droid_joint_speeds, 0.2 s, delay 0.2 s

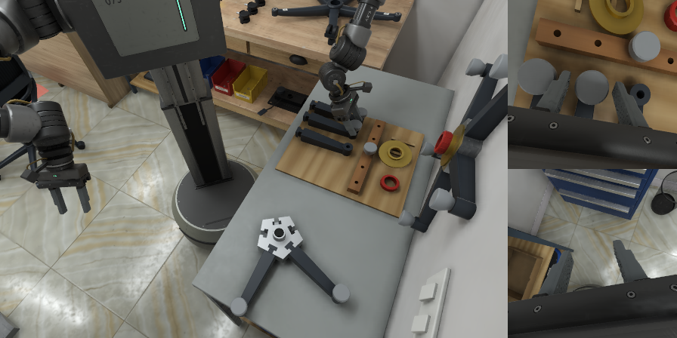R joints 101 30 -147 144 -70 -63 38, 412 -334 174, 55 -13 -82, -23 -97 0, 56. L joints 55 87 -114 124 -15 -60 -36, 294 558 69, 36 40 -84, 74 -68 0, 58. Torso joints 916. Camera 896 91 884, -54 9 -83, 25 97 -7

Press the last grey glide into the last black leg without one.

[-0.01, 0.08, 0.07, -0.03, 0.02, 0.03, -0.13, 0.49, 0.35, -0.50, 0.38, -0.25, -1.43, 0.20, 1.11, 0.47, 0.000]
